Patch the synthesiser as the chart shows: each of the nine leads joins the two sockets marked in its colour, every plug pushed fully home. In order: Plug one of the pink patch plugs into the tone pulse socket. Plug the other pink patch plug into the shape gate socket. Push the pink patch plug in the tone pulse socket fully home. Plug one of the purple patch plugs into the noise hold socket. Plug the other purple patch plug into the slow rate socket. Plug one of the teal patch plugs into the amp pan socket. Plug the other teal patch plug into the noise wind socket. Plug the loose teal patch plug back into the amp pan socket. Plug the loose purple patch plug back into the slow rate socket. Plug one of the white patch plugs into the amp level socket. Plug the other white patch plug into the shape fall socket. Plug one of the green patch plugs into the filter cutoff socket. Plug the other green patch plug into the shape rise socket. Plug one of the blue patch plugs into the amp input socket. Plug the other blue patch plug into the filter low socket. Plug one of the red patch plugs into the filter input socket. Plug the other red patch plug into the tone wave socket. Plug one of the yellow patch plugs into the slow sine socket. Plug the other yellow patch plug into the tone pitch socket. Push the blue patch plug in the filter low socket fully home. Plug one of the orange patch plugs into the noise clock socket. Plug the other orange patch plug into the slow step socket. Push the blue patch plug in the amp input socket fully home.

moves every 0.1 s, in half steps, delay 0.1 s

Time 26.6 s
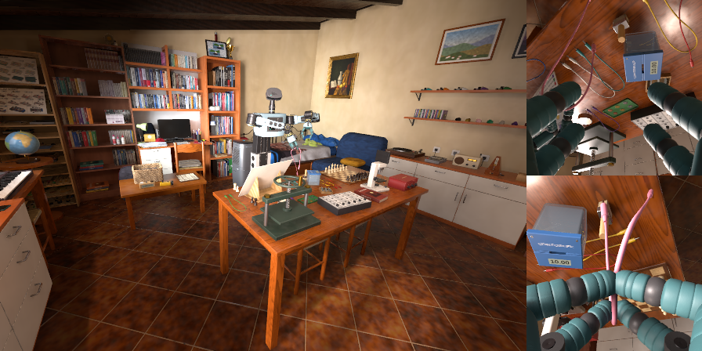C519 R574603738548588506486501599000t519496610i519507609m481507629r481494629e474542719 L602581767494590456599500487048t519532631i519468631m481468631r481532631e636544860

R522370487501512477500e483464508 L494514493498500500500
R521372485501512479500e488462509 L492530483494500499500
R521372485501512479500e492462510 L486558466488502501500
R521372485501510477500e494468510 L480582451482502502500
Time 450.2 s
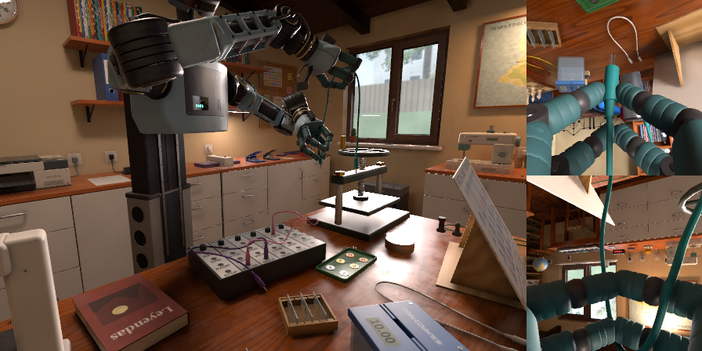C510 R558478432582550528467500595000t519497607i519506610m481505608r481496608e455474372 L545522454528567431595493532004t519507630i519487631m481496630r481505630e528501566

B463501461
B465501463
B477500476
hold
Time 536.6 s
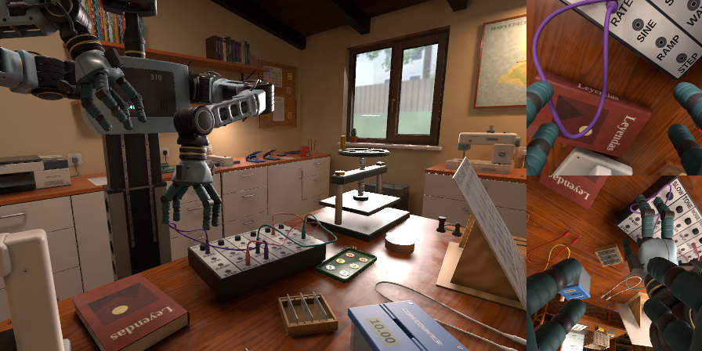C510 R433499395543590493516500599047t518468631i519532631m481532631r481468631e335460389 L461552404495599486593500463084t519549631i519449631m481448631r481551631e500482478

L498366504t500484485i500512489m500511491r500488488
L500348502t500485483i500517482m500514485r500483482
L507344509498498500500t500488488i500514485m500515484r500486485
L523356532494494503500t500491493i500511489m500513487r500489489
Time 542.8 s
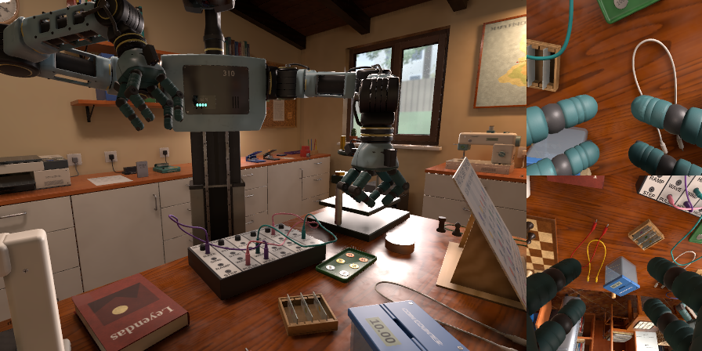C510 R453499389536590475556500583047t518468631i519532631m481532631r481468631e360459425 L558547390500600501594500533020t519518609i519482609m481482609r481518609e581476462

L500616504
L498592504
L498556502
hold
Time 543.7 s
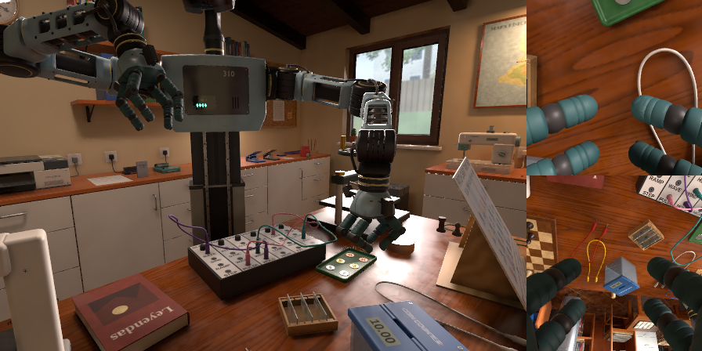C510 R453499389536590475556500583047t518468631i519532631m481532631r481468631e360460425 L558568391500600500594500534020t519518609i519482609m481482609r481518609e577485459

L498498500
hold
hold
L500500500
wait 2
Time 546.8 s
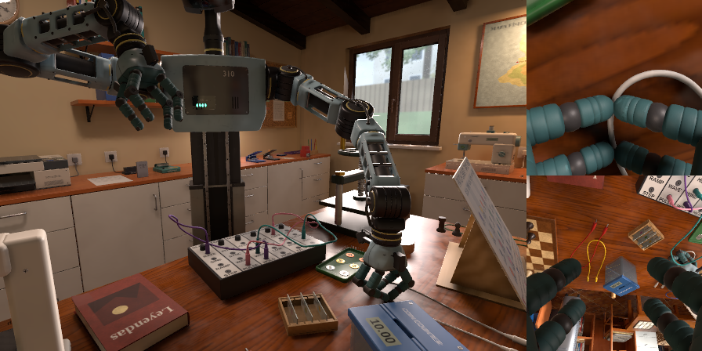C510 R452499389536590475556500583047t518468631i519532631m481532631r481468631e360460425 L567597392500600500595500530000t519506609i519492609m481493609r481508609e567499456

Lt500495500i500505500m500506500r500495500
Lt500495499i500506499m500506499r500494499
Lt500498498i500503498m500503498r500497498
Lt500496496i500506495m500506495r500494495
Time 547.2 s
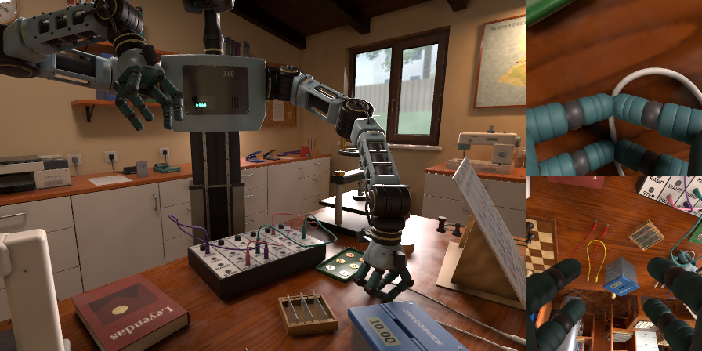C510 R452499389536590475556500583047t518468631i519532631m481532631r481468631e360460425 L567597392500600499595500530000t519505611i519493611m481494611r481507611e567499456

Lt500495496i500507495r500493495
Lm500507495
hold
hold
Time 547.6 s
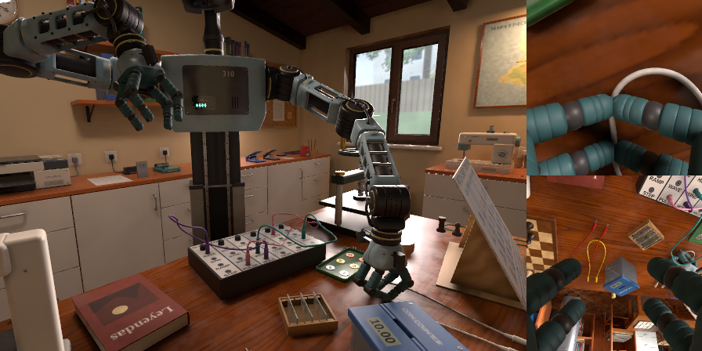C510 R452499389536590475556500583047t518468631i519532631m481532631r481468631e360460425 L567597392500600500595500530000t519505610i519493610m481494610r481506610e567499456

L500498502t500492494i500512491m500511491r500489491
L500490502t500487489i500518484m500518484r500482484
L500480502t500484485i500522477m500522477r500478477
L500472502
L498464504
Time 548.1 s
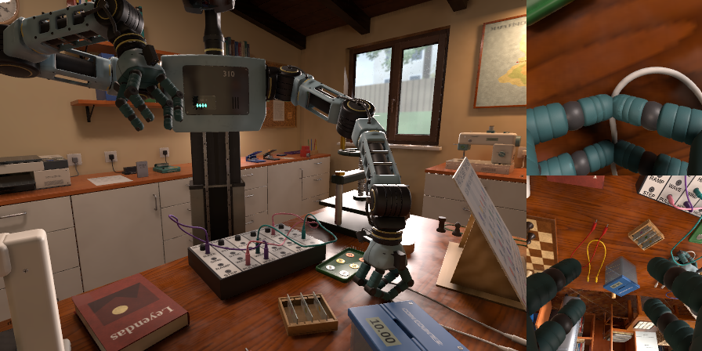C510 R453499389536590475556500583047t518468631i519532631m481532631r481468631e360460425 L567596392500600500595500530000t519504610i519493610m481494610r481505610e568498457

L498462504
L500470502
hold
L500494502
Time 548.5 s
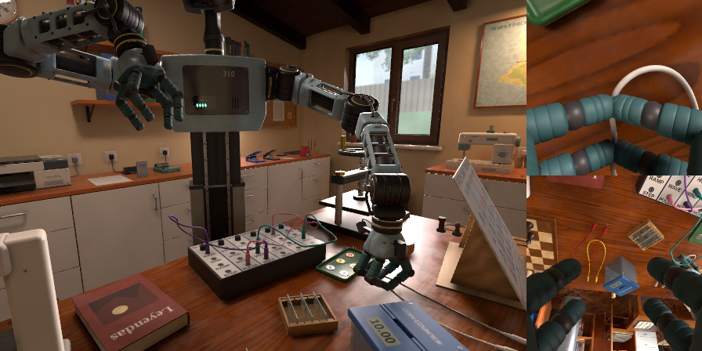C510 R453499389536590475556500583047t518468631i519532631m481532631r481468631e360460425 L567590392500600499595500530000t519504610i519493610m481494610r481505610e572495458

hold
hold
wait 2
Lt500485487m500507502r500493502
Lm500495506r500505506
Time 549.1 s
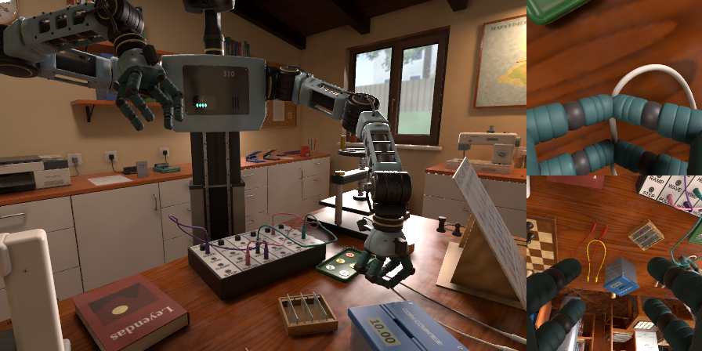C510 R453499389536590475556500583047t518468631i519532631m481532631r481468631e360460425 L567590392500600500595500530000t519504610i519493610m481494610r481505610e572495458

Lm500494506r500506506
Lm500493506r500507506
Lm500494505r500506505
Lm500495505r500505505
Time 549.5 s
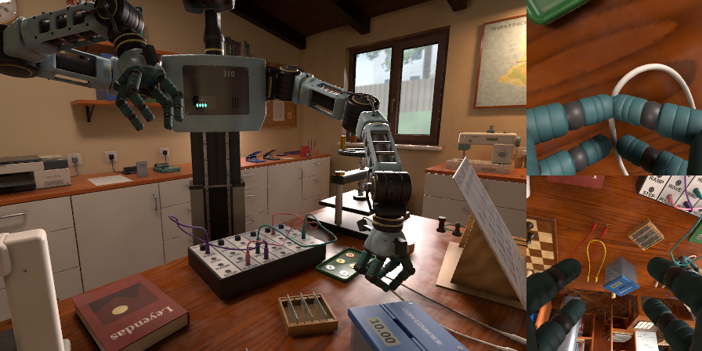C510 R453499389536590475556500583047t518468631i519532631m481532631r481468631e360460425 L567590392500600500595500530000t519504610i519493610m481489617r481510617e572495458

Lm500495504r500505504
Lm500495504r500505504
Lm500495504r500505504
Lm500495504r500505504
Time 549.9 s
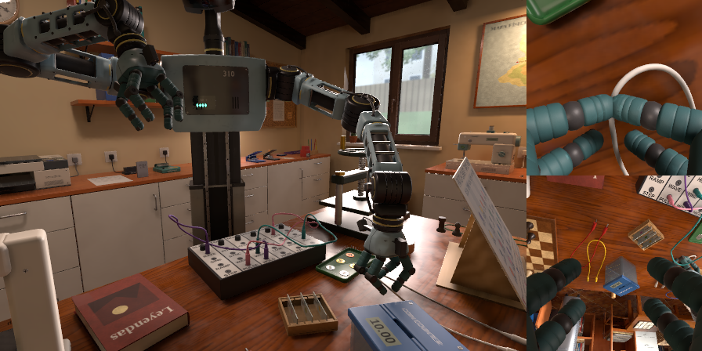C510 R453499389536590475556500583047t518468631i519532631m481532631r481468631e360460425 L567590392500600500595500530000t519504610i519493610m481483623r481516623e572495458

L498498502m500495504r500505504
Lm500495503r500505503
Lm500494503r500505503
Lm500494503r500505503
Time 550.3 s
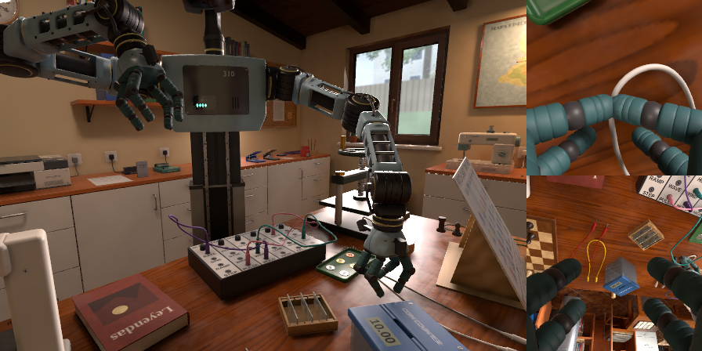C510 R453499389536590475556500583047t518468631i519532631m481532631r481468631e360460425 L567590392500600500595500530000t519504610i519493610m481477627r481522627e572495458

Lm500507502r500493502
Lm500508502r500493502
Lm500509501r500491501
Lm500511499r500490499
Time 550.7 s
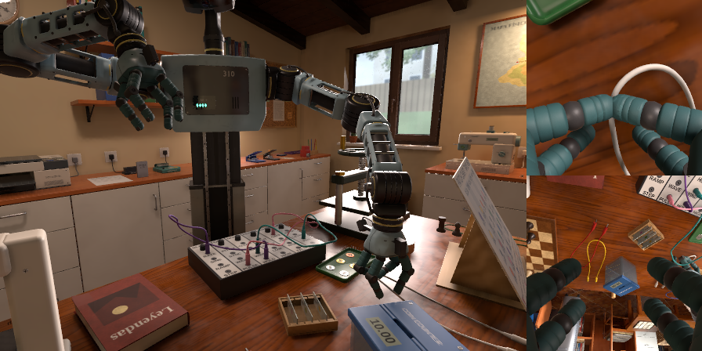C510 R453499389536590475556500583047t518468631i519532631m481532631r481468631e360460425 L567590392500600500595500530000t519504610i519493610m481479630r481521630e572495458

Lm500512498r500489498
Lm500512497r500488498
Lm500510498r500490498
hold
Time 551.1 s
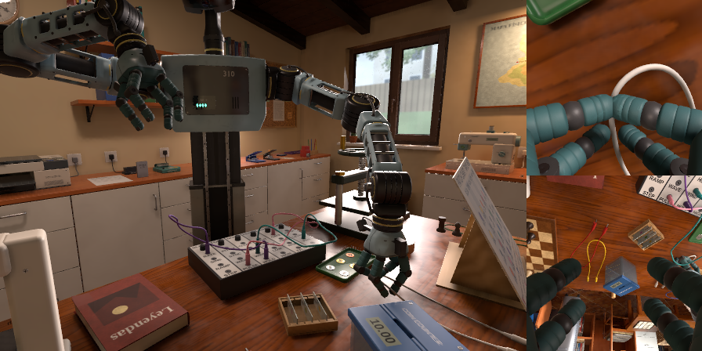C510 R453499389536590475556500583047t518468631i519532631m481532631r481468631e360460425 L567590392500600500595500530000t519504610i519493610m481491629r481509629e572495458

hold
hold
L495476486
L493450470
L496424454
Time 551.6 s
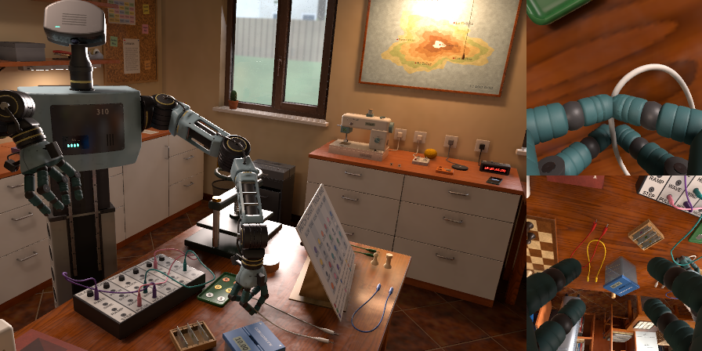C518 R395591468542590490523500597047t518468631i519532631m481532631r481468631e295552469 L500682511500600500578500562000t519504610i519493610m481494629r481507629e481587575

L523410450
L534398447499500498500
L542394448495500495500
L550392450488500490500
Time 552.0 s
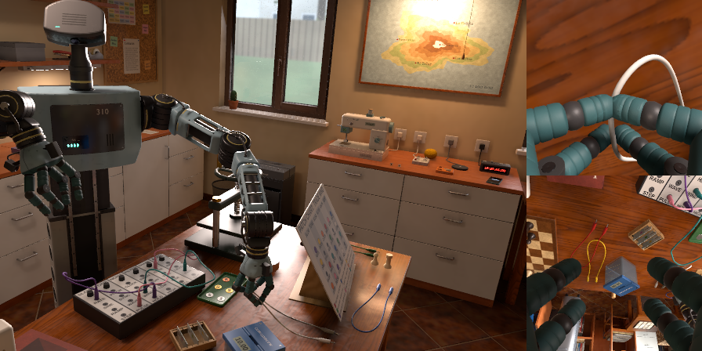C518 R395591468542590490523500597047t518468631i519532631m481532631r481468631e295552469 L504668503500600499578500562000t519504610i519493610m481494629r481507629e481582570

L555392453482500484500
L560392457474500480500
L560392459471500477500e516452515
L559390463470500475500
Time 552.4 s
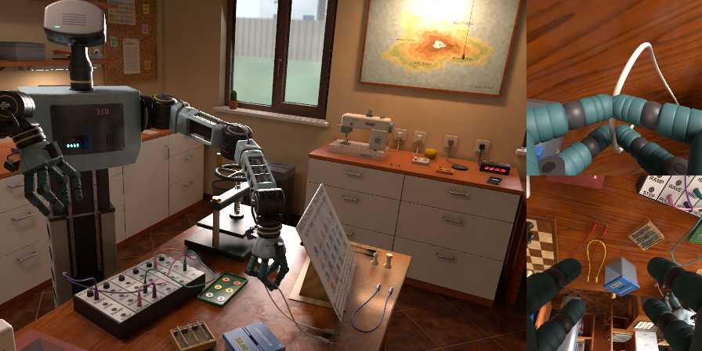C518 R394592467543590490523500597047t518468631i519532631m481532631r481468631e295552469 L513650494507599491578500562000t519504610i519493610m481494629r481507629e483575569

L557388468468500474500
L544390471467502476500
L524390474469506479500
L486394477473514486500
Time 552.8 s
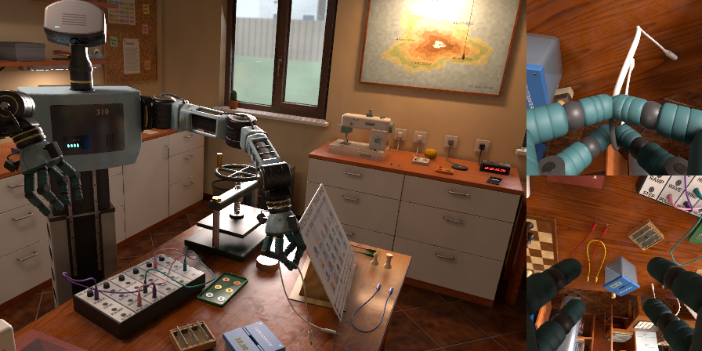C518 R395591468543590490523500597047t518468631i519532631m481532631r481468631e295552469 L523631487521594473578500562000t519504610i519493610m481494629r481507629e486568574

L452398480477522491500
L426400481480528496500
L416402480482530497500
L412402481484530499500
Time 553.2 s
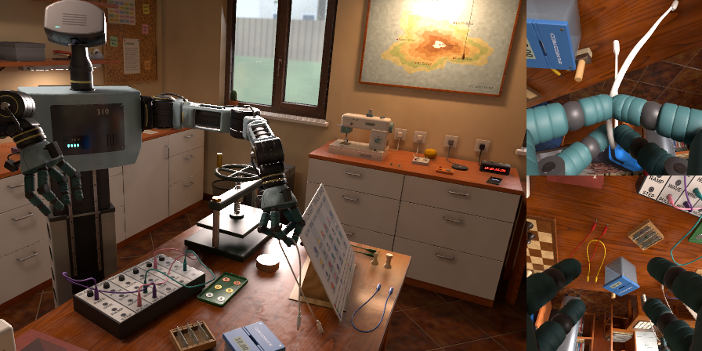C518 R395591468543590490523500597047t518468631i519532631m481532631r481468631e295552469 L518614483524587457585503553000t519504610i519493610m481494629r481507629e488563582

L410404480484530499500
L410404480484530499500
L412404481484530499500
L410404480484532499500e499476504
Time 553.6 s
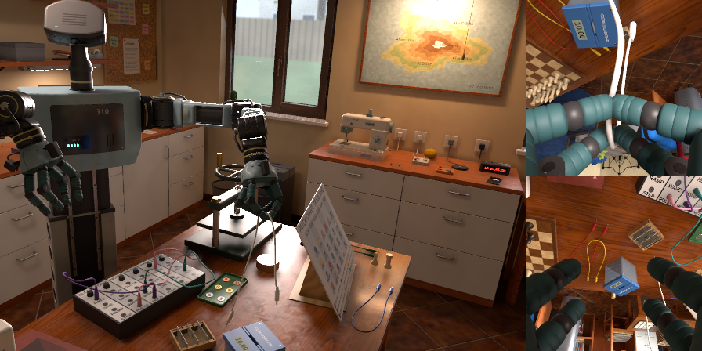C518 R395591468542590490523500597047t518468631i519532631m481532631r481468631e295552469 L504597479517582445592506538000t519504610i519493610m481494629r481507629e489559586

L410404480484532499500e497472495
L408406480484532499500
R499502502 L406410479482532499500
R507512504499502498500 L400422478480536498500
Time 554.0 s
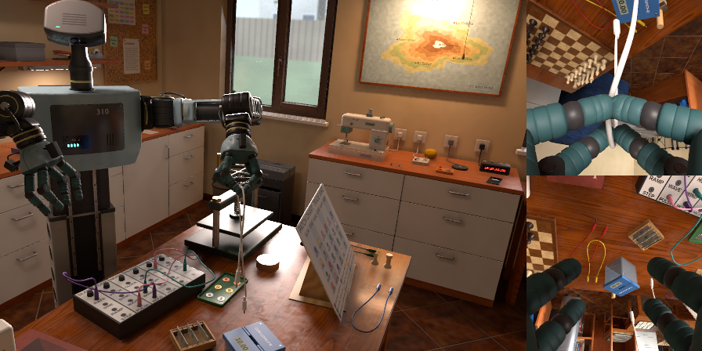C518 R395592468542590490523500597047t518468631i519532631m481532631r481468631e295552469 L489581475507576436598508520000t519504610i519493610m481494629r481507629e489555586

R519530505498506493500 L393436476478538498500
R537558510495510488500 L385446473477540500500
R552584513494514484500 L381452472477542500500
R564602516493518481500 L381456472475542499500
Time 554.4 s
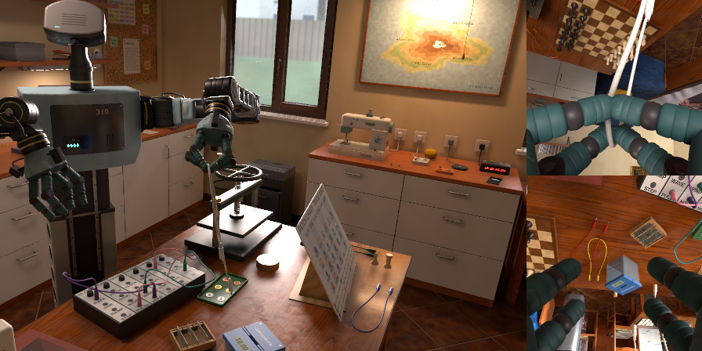C518 R397596468545589488526500597047t518468631i519532631m481532631r481468631e297554468 L471569471494568427600508499000t519504610i519493610m481494629r481507629e488553583

R568608517493518479500 L382456470476542497500
R570610518492520477500 L381458472476542497500
R567608519492518477500e569556484 L383458473476540497500e487500452
R557594518493516479500 L398464477479536500500e485500456
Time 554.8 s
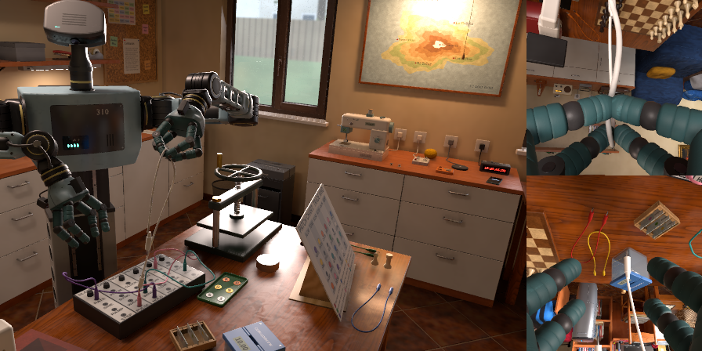C518 R409613470552583479536501593047t518468631i519532631m481532631r481468631e306561465 L451562465476558422596504474000t519504610i519493610m481494629r481507629e487554577

R545572517494512484500 L422470482484528499500
R528544512 L453480491489518501500
hold
L491496502
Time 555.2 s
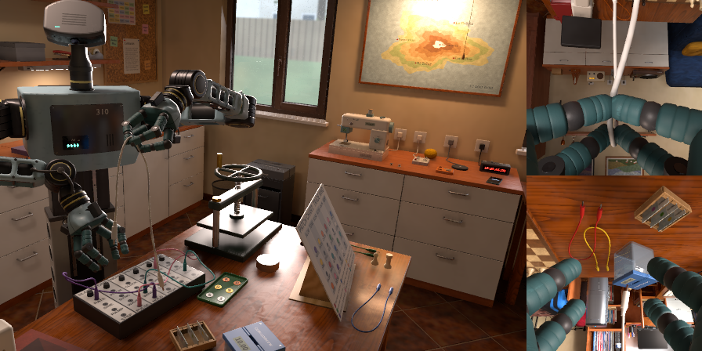C518 R418627472557577472543500590047t518468631i519532631m481532631r481468631e315569463 L436557462463551422590500457000t519504610i519493610m481494629r481507629e485553571

hold
hold
hold
hold
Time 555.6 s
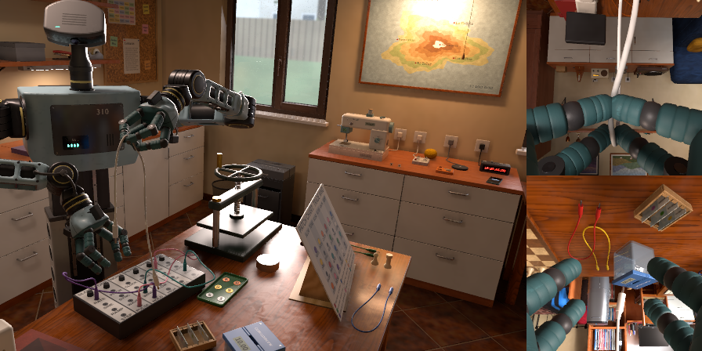C518 R418628472558577472544500590047t518468631i519532631m481532631r481468631e315570463 L435556462462550422590500456000t519504610i519493610m481494629r481507629e485554571

hold
R496498499
hold
hold
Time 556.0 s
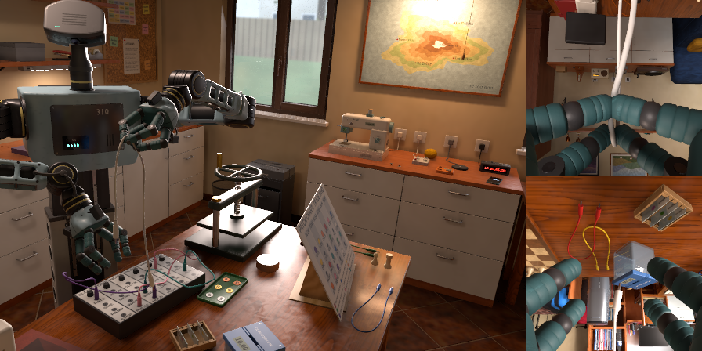C518 R418628472558577472544500590047t518468631i519532631m481532631r481468631e315570463 L435556461462550422590500456000t519504610i519493610m481494629r481507629e485554571

hold
hold
hold
hold
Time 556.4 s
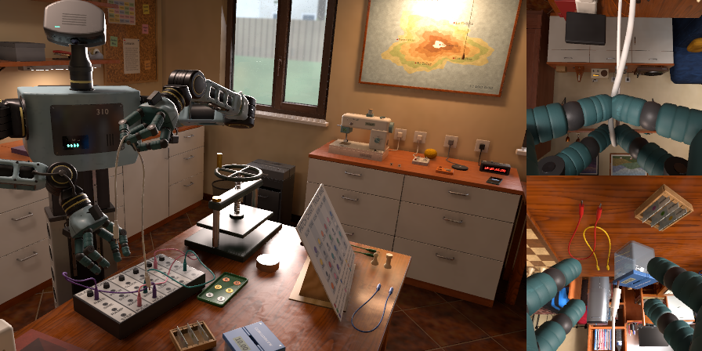C518 R418628471558577472544500590047t518468631i519532631m481532631r481468631e315570463 L435556461462550422590500456000t519504610i519493610m481494629r481507629e485554571

hold
hold
hold
hold
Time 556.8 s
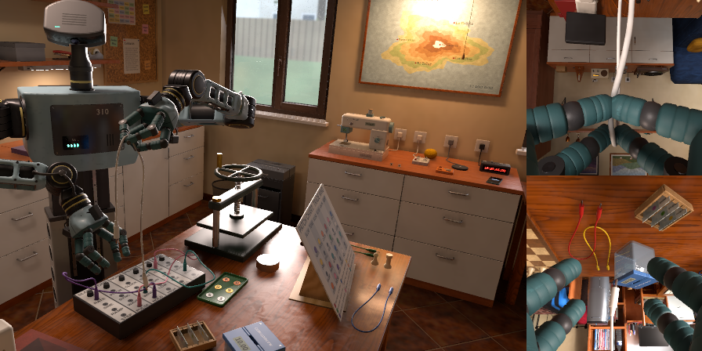C518 R418628471558577472544500590047t518468631i519532631m481532631r481468631e315570463 L435556461462550422590500456000t519504610i519493610m481494629r481507629e485554571

hold
hold
hold
hold
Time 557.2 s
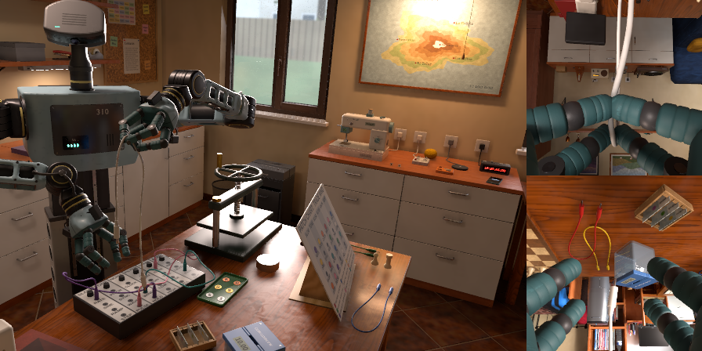C518 R418628471558577472544500590047t518468631i519532631m481532631r481468631e315570463 L435556461462550422590500456000t519504610i519493610m481494629r481507629e485554571

hold
hold
hold
hold
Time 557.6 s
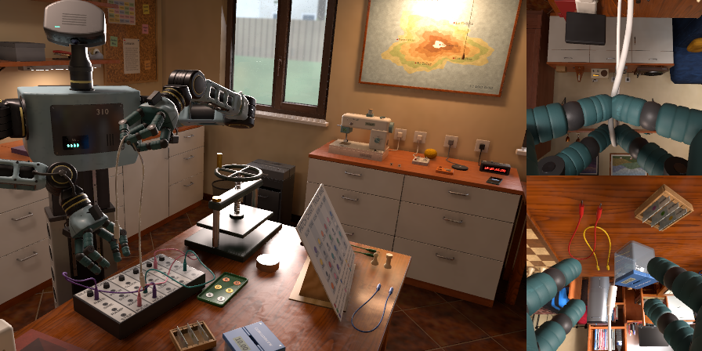C518 R418628471558577472544500590047t518468631i519532631m481532631r481468631e315570463 L435556461462550422590500456000t519504610i519493610m481494629r481507629e485554571

hold
hold
hold
hold
